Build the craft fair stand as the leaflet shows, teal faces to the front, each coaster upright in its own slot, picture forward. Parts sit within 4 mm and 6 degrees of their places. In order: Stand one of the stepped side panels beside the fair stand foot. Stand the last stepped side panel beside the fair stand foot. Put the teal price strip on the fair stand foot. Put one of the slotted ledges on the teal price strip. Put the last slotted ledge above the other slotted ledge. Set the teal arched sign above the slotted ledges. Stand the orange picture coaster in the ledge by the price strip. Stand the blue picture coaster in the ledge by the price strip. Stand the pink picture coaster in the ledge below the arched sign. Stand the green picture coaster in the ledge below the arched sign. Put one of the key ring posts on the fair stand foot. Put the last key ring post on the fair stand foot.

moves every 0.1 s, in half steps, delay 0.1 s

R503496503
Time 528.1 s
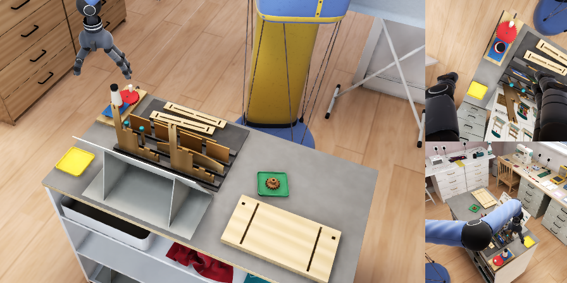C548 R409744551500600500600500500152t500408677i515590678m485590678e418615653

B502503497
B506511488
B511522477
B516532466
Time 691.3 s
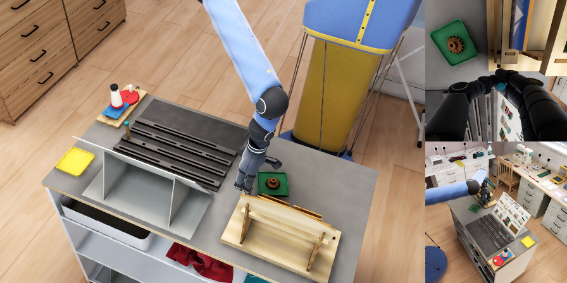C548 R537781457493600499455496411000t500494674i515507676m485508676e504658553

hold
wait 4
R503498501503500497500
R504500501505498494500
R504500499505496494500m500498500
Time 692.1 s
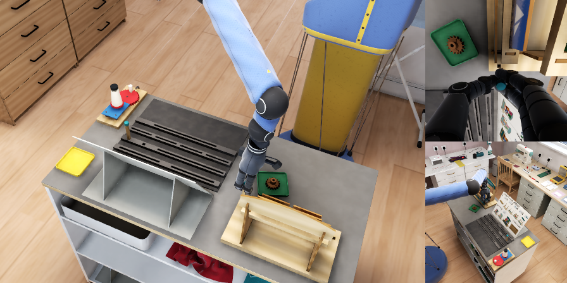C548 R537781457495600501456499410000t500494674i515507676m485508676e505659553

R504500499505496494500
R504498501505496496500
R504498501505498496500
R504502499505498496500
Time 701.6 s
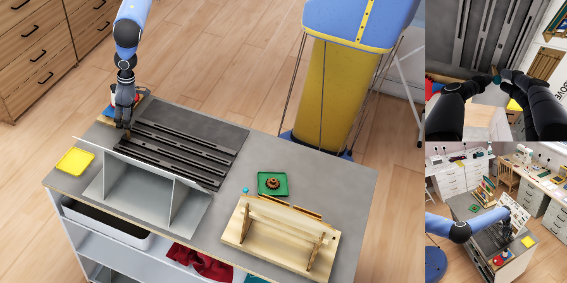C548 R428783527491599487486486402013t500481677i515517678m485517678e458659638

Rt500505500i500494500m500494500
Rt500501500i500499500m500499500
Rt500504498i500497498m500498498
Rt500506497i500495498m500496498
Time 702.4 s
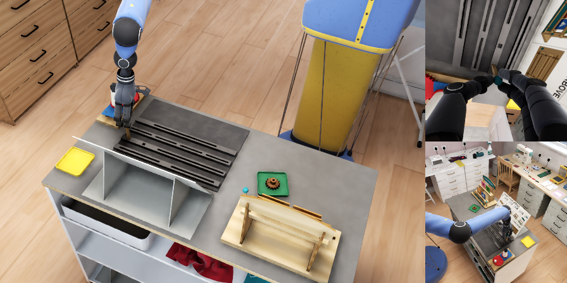C548 R428779527491599487486486402007t500484676i515513678m485514678e458658639

R513456496t500507498e503484495
R539464484e504484486
R566472471e505488475
R586480460e506494465
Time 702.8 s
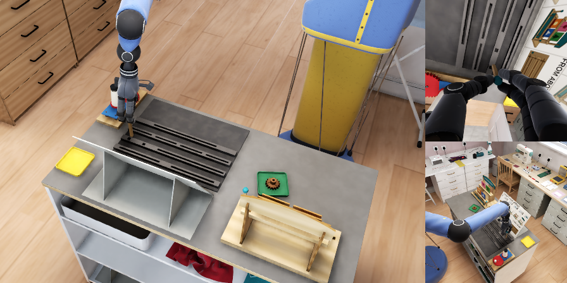C548 R436773523491599487486485402007t500485676i515513678m485514678e459654638

R596484457e507498456
R600488458e508498453
R600486458e510492453
R600484458499500498500e512492450
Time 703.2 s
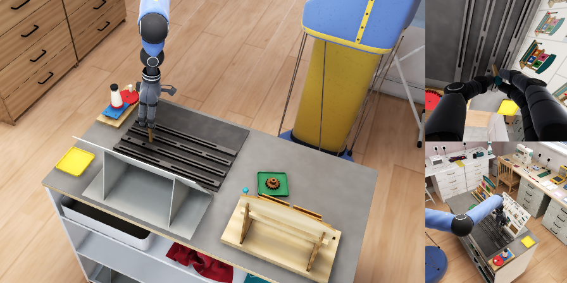C548 R457770514490599487486486402007t500485676i515513678m485514678e461652629

R598484457e513494448
R599488456e515500441
R599490456e518496438
R599490454e520496437
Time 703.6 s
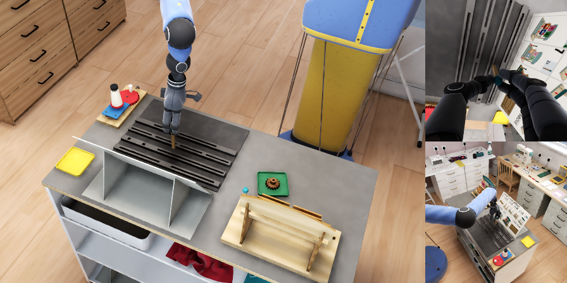C548 R478768505491599487486486402007t500485676i515513678m485514678e464650617

R601490456e523496434
R600492458e525498433
R600490458500500500500e528500430
R600492458e530500430
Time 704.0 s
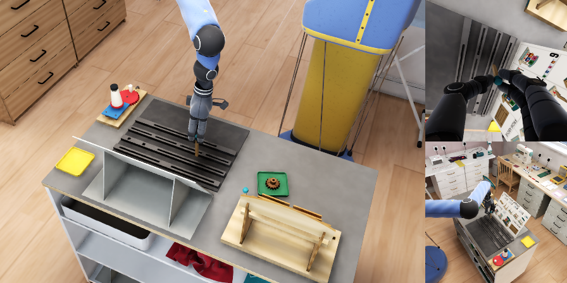C548 R500767495491599487486486402007t500485676i515513678m485514678e470648602

R601496460e534500428
R601498462e535506430
R601498460e538506429
R599494454e541502430
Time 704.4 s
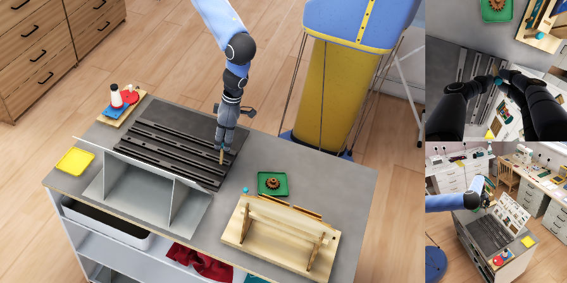C548 R522767486491599487486486402007t500485676i515513678m485514678e479647586

R595490449499500498500e547500429
R594486445
R591482444
R591482444e559498429
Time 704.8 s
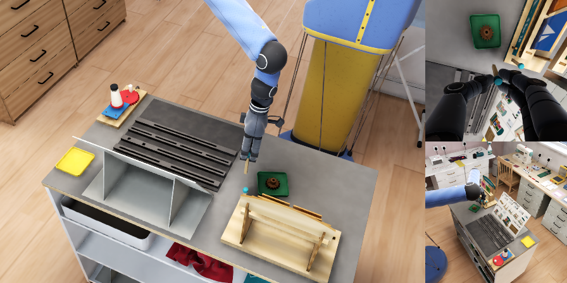C548 R545764473491599487485486402007t500485676i515513678m485514678e491647569

R591480442e564494430
R590478440e576478428
R588478441e583462432
R588478441e581476437
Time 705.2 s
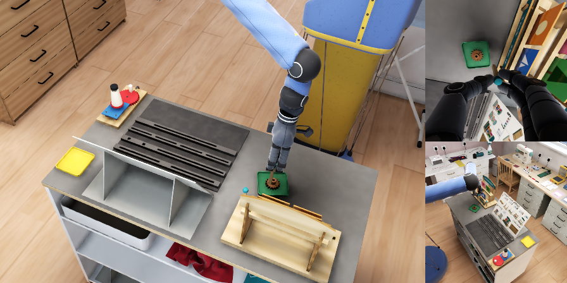C548 R564760459491599488485486402007t500485676i515513678m485514678e508641554

R588476441e576496441
R588478441e578504442
R588480441e584502442
R589482443
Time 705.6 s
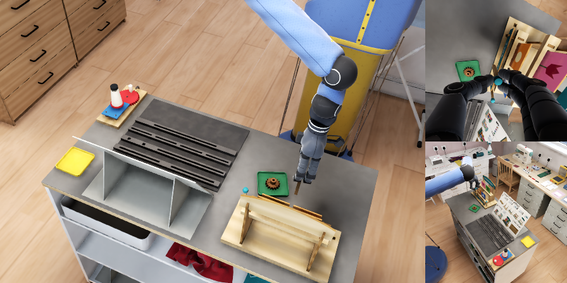C548 R581757448492599488485487402007t500485676i515513678m485514678e525639541

R588480441
R588484439
R585486438e598510452
R569492447e592510459
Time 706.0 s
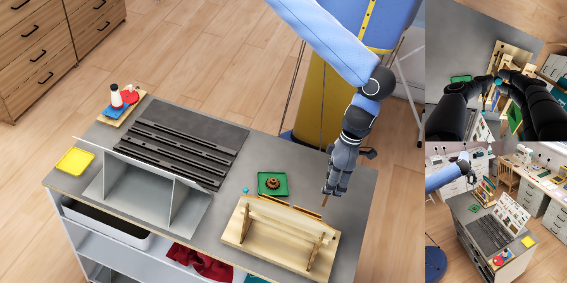C548 R600754434492599488485487402007t500485676i515513678m485514678e546640531

R553500456e572516469
R533526466
R519548475
R510570484
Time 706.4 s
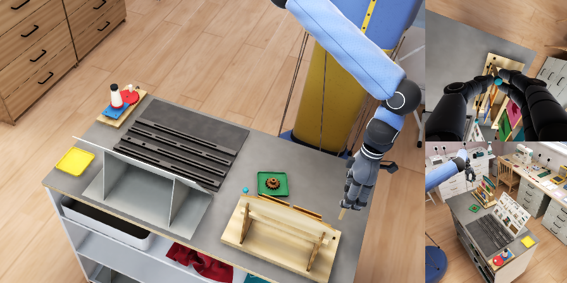C548 R608759426492599488485487402007t500485676i515513678m485514678e558646525

R506580492
R503568497e513544489
R503546501e510530493
R503526503
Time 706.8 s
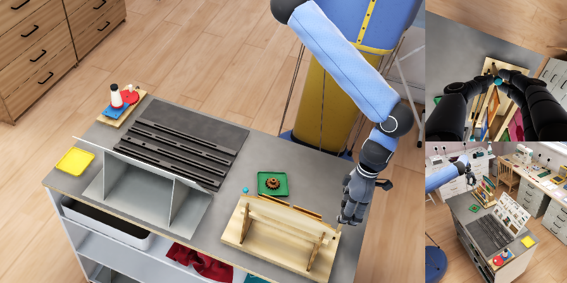C548 R609774424492599488485487402007t500485676i515513678m485514678e560655523

R501518504498500501500
hold
R503500501
hold
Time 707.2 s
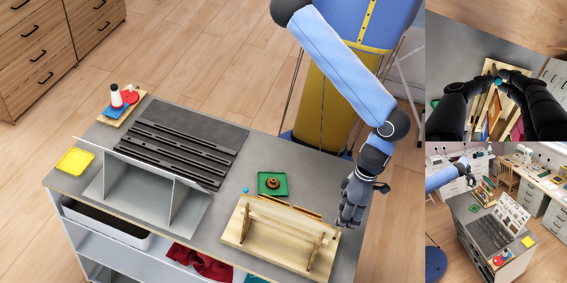C548 R609777425491599487485486402007t500485676i515513678m485514678e560656523

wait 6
R501498502
hold
R501500504
hold
hold
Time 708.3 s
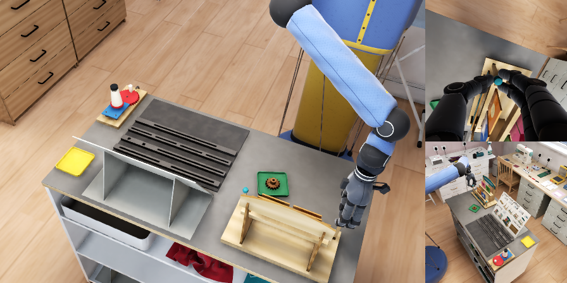C548 R608777425491599487485486402007t500485676i515513678m485514678e559657523

hold
R502500499
R499506498502502499500
R499508498
R499508498501502502500
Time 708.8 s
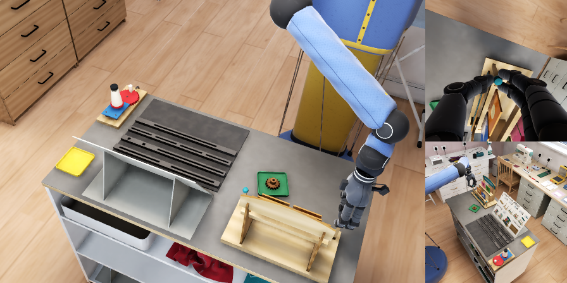C548 R608779424492599488484487402007t500485676i515513678m485514678e560658523

R500508500501502502500
R503506501
R501506502
R501506502
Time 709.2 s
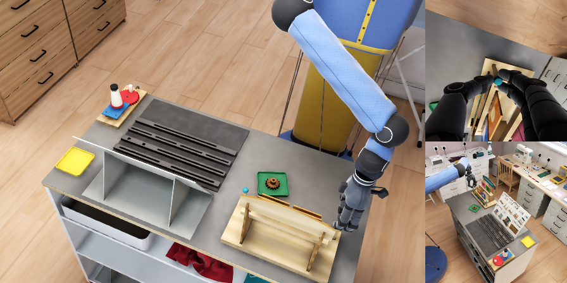C548 R608781424491599488484487402007t500485676i515513678m485514678e561660522

R501508502
R503508501
R503508501
R503508501
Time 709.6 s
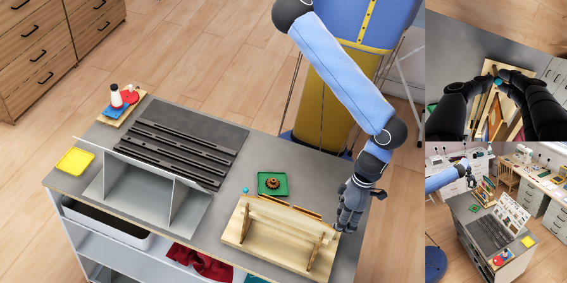C548 R608783424491599488484487402007t500485676i515513678m485514678e562661522

R501508502
R501508502
hold
R503500503
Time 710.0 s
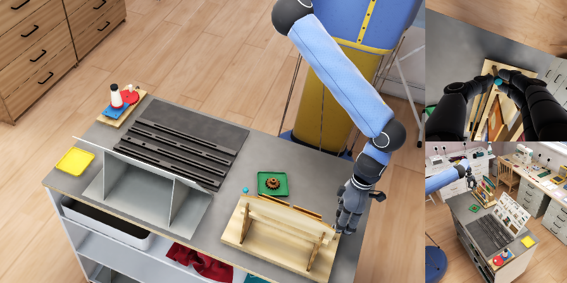C548 R608785424491599488484487402007t500485676i515513678m485514678e562662522

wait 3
Rt500505498i500496498m500497499
Rt500501500i500499500m500499500
Rt500499500i500501500m500501500
Rt500497500i500502500m500502500
Rt500496500i500504500m500504500
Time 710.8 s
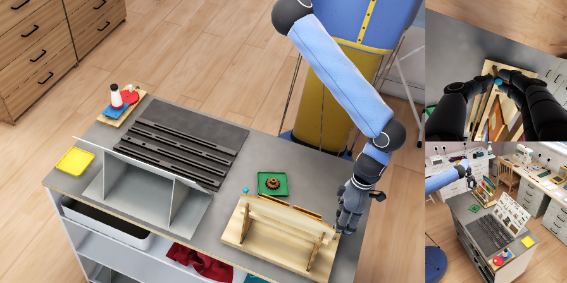C548 R608785424491599488484487402010t500483677i515515678m485515678e562663522

Rt500495500i500505500m500505500
Rt500492500i500510500m500509500
Ri500507500m500507500
hold
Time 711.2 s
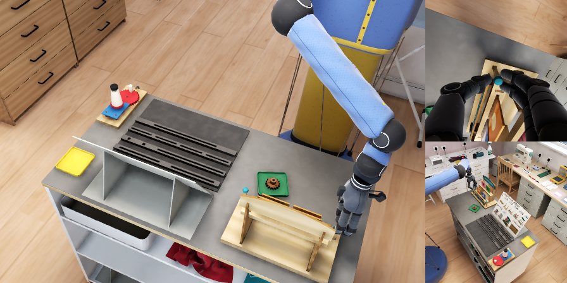C548 R608785424491599488484487402025t500476677i515523678m485523678e562663522

hold
R503494501
R503480501
R503460501
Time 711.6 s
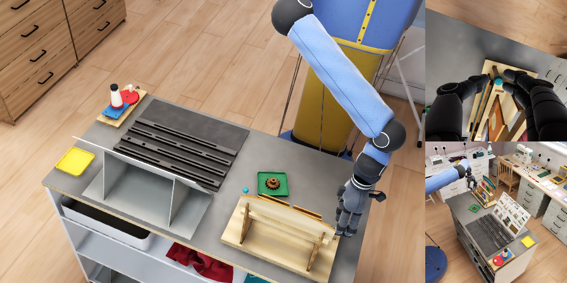C548 R608784424491599488484487402028t500474677i515524678m485525678e561662522

R506436505e501464504
R514422510t500495500i500505500m500505500e502452506
R532418521t500487500i500514500m500513500e508454504
R547426529t500485500i500516500m500515500e511460503
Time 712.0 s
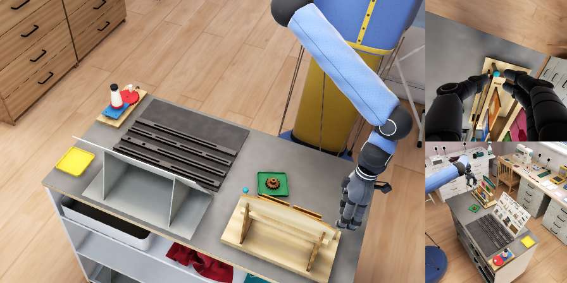C548 R610770425491599488484486402032t500472677i515526678m485527678e560651524

R552438532e515468502
R546452527e518478498
R538466522t500498500e515486500
R526474515e512492498
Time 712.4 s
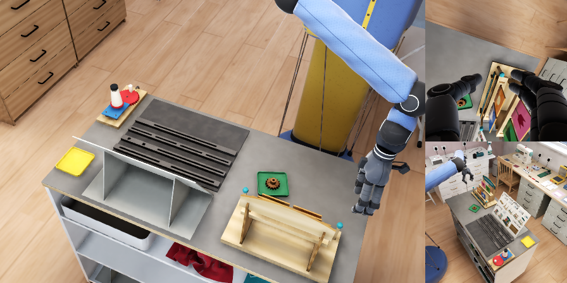C548 R620758432491599488484486402059t500459677i515540678m485540678e562644524

R519484513e510494499
R513488508e510500497
Re506504498
R503496503
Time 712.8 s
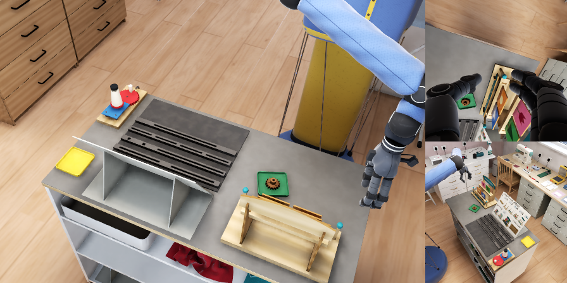C548 R623755434491599488484487402060t500458677i515541678m485540678e563642524

hold
hold
hold
hold
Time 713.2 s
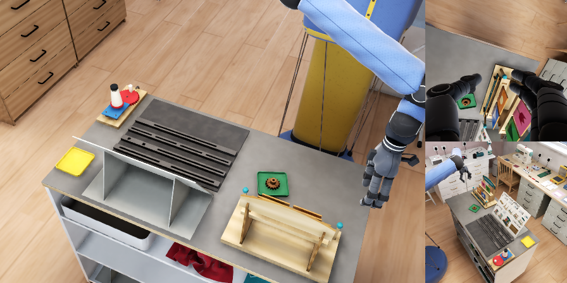C548 R623755434491599488484487402060t500458677i515541678m485540678e563642525

hold
hold
hold
hold
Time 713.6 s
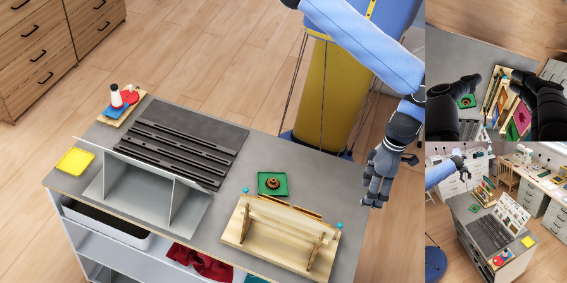C548 R623755434491599488484487402060t500458677i515541678m485540678e563642525

done
